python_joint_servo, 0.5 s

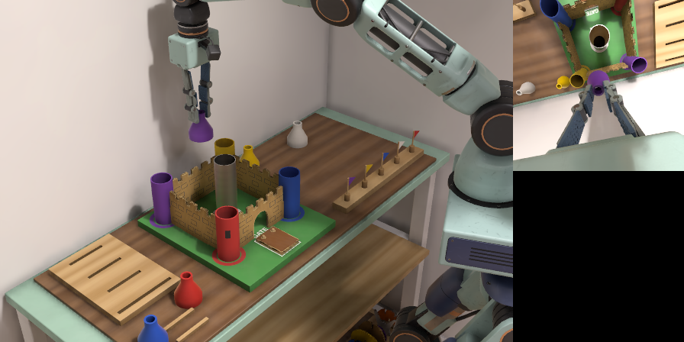R joints -5 50 -28 58 22 77 4, 656 -96 253, 0 -1 -100, 40 92 -1, 23. Torso joints 359. Base. Camera 96 1203 986, 26 -80 -54, -95 -30 -2
arm.servo_j([-0.087, 0.869, -0.495, 1.017, 0.376, 1.338, 0.071])
arm.gripper.move(0.023)
torso.move(0.359)
base.move(0.000, 0.000, 0.000)

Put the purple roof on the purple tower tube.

arm.servo_j([-0.191, 1.034, -0.487, 0.734, 0.419, 1.433, 0.280])
arm.gripper.move(0.019)
